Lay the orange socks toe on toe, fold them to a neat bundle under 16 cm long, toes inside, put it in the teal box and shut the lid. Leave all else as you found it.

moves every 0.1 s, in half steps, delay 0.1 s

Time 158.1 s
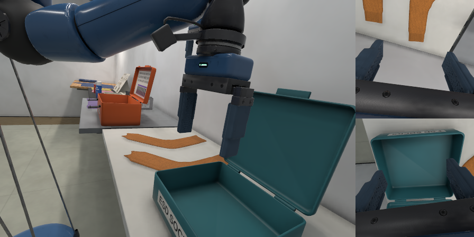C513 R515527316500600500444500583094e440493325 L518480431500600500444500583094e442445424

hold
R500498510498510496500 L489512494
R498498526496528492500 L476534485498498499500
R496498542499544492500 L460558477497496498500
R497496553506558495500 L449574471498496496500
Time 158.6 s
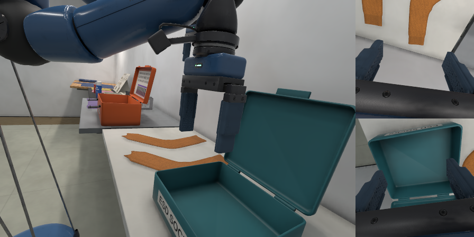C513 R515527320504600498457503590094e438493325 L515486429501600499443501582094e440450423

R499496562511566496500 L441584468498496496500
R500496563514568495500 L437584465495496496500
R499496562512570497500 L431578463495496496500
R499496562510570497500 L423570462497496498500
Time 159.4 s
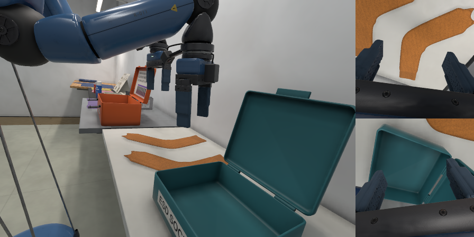C513 R514525347511599503555491583094e434493329 L481517412507600494438509578094e405483416

R497496553504560501500 L393522462497496498500
R497496550506558502500 L391516462497498498500
R497496550506558502500 L391512465497498498500
R497496550506556502500 L391512465497496498500
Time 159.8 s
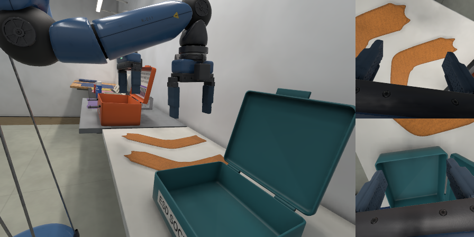C513 R514524359511599502587489549094e436493331 L457521404510599493436512576094e380492414

R497496543504548501500 L404512468
R499498534503540502500 L424508475497498500500
R499500522503526502500 L452504484
hold
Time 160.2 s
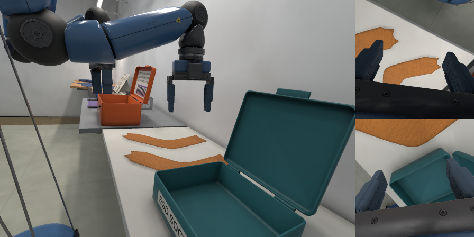C513 R513524368510599501598490516094e439492335 L437523397512599491435514574094e359494416

R502500501500502500500 L498502499
hold
hold
B501497503
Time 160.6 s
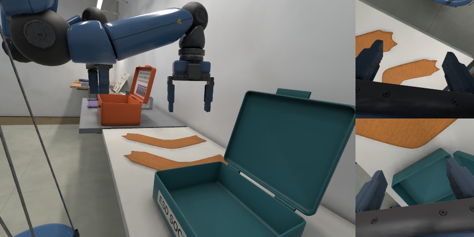C513 R513524369510599501599490514094e439492335 L437524397511599491435514574094e357494417

B502489512
B504478524
L505500496500500500500 B506467535
B509458544
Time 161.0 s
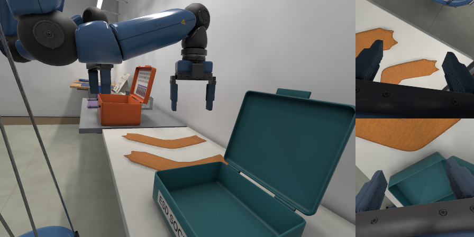C513 R516523372511599501598489519094e444492334 L438524396512599491431515571094e358494412

B511451552
B512447557
B513445560
L500500503 B513445561
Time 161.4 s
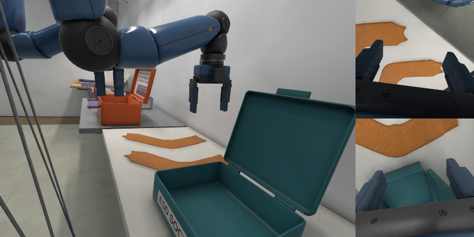C513 R531524379510599503593490535094e463492331 L450524390513599494420514559094e366494395

B513446560
B511450556
B510455549
B508463540
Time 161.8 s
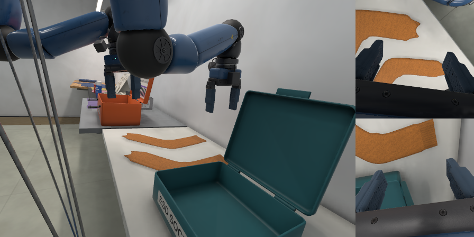C513 R543524391509599505585490551094e486492331 L462524387514599496411514543094e379494376

B506472531
B503483520
B501493509
hold
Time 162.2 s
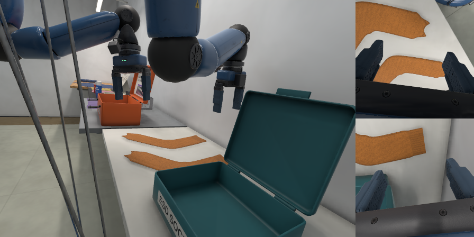C513 R549524397508600506581490558094e498492333 L468524387514599497408514536094e387494367

hold
hold
hold
hold
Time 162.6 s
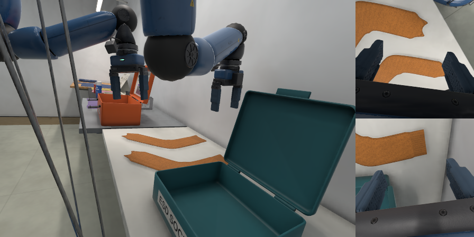C513 R547524397509599505581490558094e498492333 L466524387515599497408515536094e387494367

hold
hold
hold
hold
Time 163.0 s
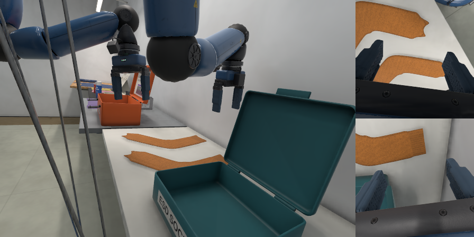C513 R548524397509599506581490558094e498492333 L467524387514599497408514536094e387494367

R500502500 L500502500
R500512500e500512500 L500512500e500512500
R501526498e500528500 L500526500e500528500
R500538500e500538500 L500538500e500538500
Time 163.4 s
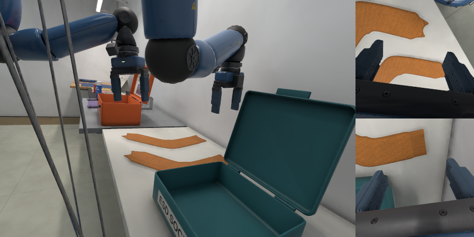C513 R547525397509599506581490558094e498493333 L467525387514599497408515536094e387495367

R500548500e498540499 L500548500e498540499
R500550500e497542498 L500550500e496540499
R500544500e498540499 L500544500e498540499
R500538500e500540500 L500538500e500540500
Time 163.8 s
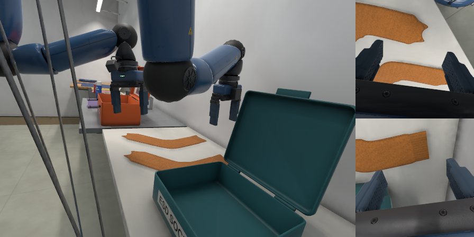C513 R548535397509599506581490558094e498502333 L467535387514599497408514536094e386504367

R500536500e500540500 L500536500e500540500
R500538500e500540500 L500538500e500540500
R500540500e500540500 L500540500e500540500
R498538499e500540500 L498538499e500540500
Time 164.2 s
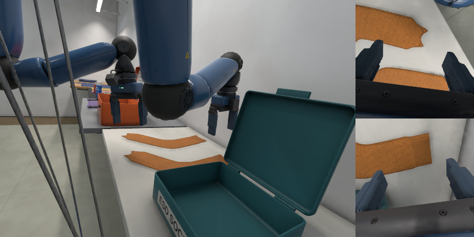C513 R548544397509599506581490558094e498511333 L467544387514599497408515536094e386513367

R498536499e500540500 L498536499e500540500
R500534500e502540501 L500534500e502540501
R500526500e502538504 L500526500e506540502
R500512500 L500512500
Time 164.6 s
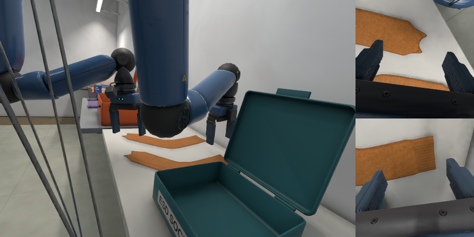C513 R547553397509599505581490558094e498520333 L467553387514599497408515536094e386522367

hold
hold
hold
hold
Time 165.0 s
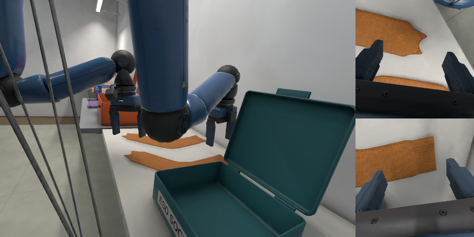C513 R548554397509599506581490558094e498523333 L467554387514599497408514536094e387524367

R513514502496500505476 L513514502502500507476
R525532506496500509460 L525532506504500515460
R531548509494500511460 L533546510504502518460
R531556509493500510460 L532556511504502518460
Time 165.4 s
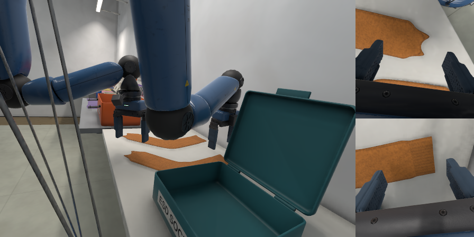C513 R551559398504600503581495558092e500522335 L470559388507600499407507536094e392525368

R519552504495502506460 L520552507502500511500
R504540501499500502470 L506542502500500503460
R498522499500500500500 L497524498500500500473
L497506498
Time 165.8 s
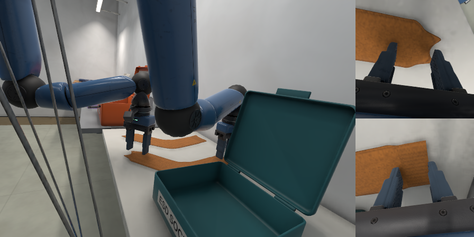C513 R555570399500600500581500558040e504521338 L474570389499600500407499536054e398524370

hold
hold
hold
hold
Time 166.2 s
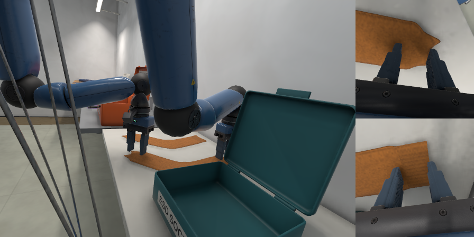C513 R555570399500600500582500558040e504521338 L474570389500600500407500536040e398524370

hold
hold
hold
R500508500 L500508500
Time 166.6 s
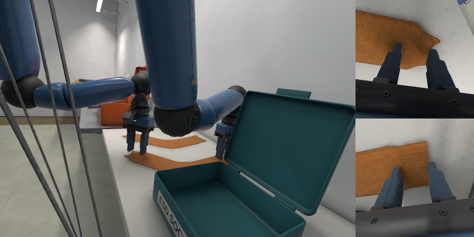C513 R554570399500600500582500558040e504521338 L474570389500600500407500536040e398524370

R498520499 L499522502
R498526499 L497528500
R498524499 L497524500
R498518499 L498516499
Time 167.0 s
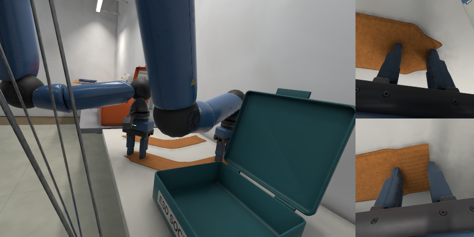C513 R554573399500600500582500558040e503521338 L474574389500600500407500536040e397524370

R498516499 L498512499
R498512499 L499510502
R498510499 L499508502
R498510499499500502490 L500506500500502503490
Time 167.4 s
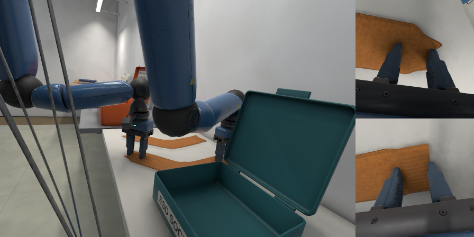C513 R554574399500600500582500558040e503521338 L474574389501600500407501536040e397524370

R497508498
R495508496500500500490 L503506500500500500490
R494508495 L507504498
R492506494499500502490 L507504498500500503490
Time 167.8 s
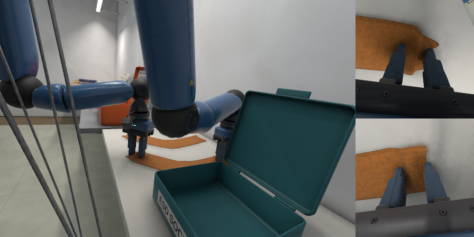C513 R554573399501600501582499558030e503521337 L474574389501600500407501537030e397524370

R490506493499500502490 L508506496500500503490
R490508493499500502490 L509506494499500502490
R489508492 L511506496500500500490
R489506492499500502490 L511506496500500500495
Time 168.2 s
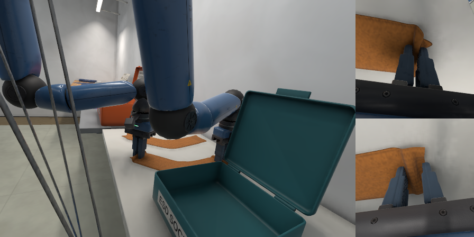C513 R552573397500600500582500558020e502522336 L476574388500600500407500537009e399524370

R489508492499500502490 L511506496500500500495
R492508494500500500490 L508506496
R495508496499500502490
R497508498499500502495
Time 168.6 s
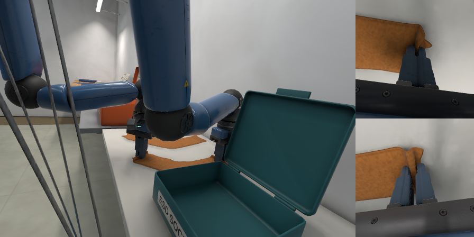C513 R550573396501600501582499558010e500522334 L478574387501600500407501537004e400524370

R498508499499500502495 L502506501499500502490
hold
hold
L500506500
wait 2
R494488511 L496486509
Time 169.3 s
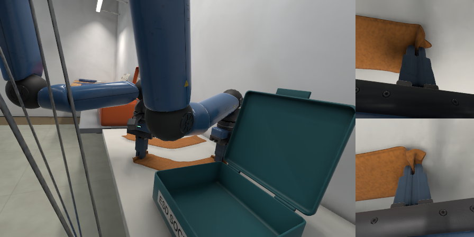C513 R550573396500600500582500558004e500522334 L478574387500600500407500537003e401524371

R489470524500498500500 L490468523500498500500
R485458544 L485458536500496500500
R479458557500496500500 L477458548502496501500
R472470574500494500500 L469470564502494501500
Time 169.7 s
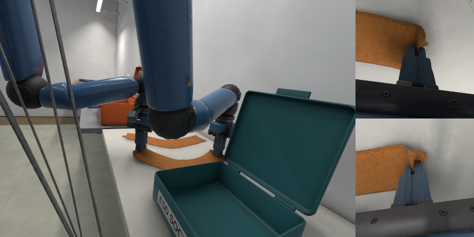C513 R548568401500600500581500558004e501521337 L476568392501600500407501536003e400524371

R465484589500494500500 L463486575502494501500
R465492596500494500500 L461492581500494500500
R466496595500494500500 L463494582500494500500
R470496580502494501500 L470496570502494501500
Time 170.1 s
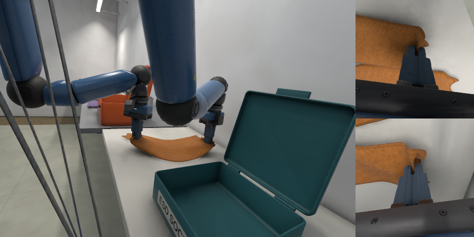C513 R541564420500600500578500562004e504517350 L468563408500600500405501532003e399524372

R476494562502496501500 L476498552502494501500
R486496532 L487498528
R496498509 L494498508
R500500500
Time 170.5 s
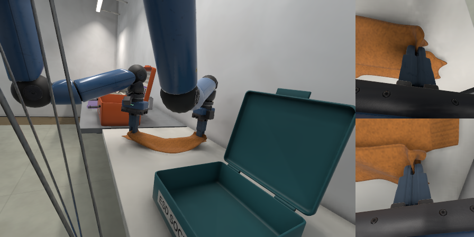C513 R535563434500600500577500564004e505512360 L463563420500600500404500528003e400524375

L501500498
hold
hold
hold
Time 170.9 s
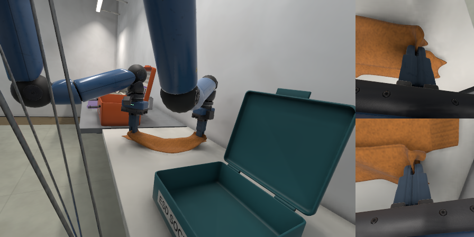C513 R535563434500600500577500564004e505512360 L463562420500600500404500528003e400524374

hold
L501500498
hold
hold
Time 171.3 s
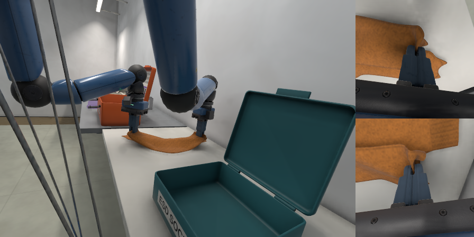C513 R535563434500600500577500564004e505512360 L463563420500600500404500528003e400524375

hold
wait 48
R497502518500498500500 L495502516
R493506535 L492506534
R488512549 L491512548500498500500
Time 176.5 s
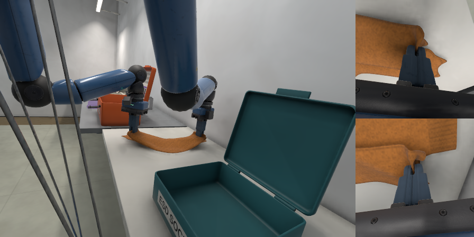C513 R535563435500600500576500565004e505511362 L463563421500600500404500528003e400524375

R487518558 L489518554
R490522550 L489522547
R493524535 L491524536
R495526524 L495526524
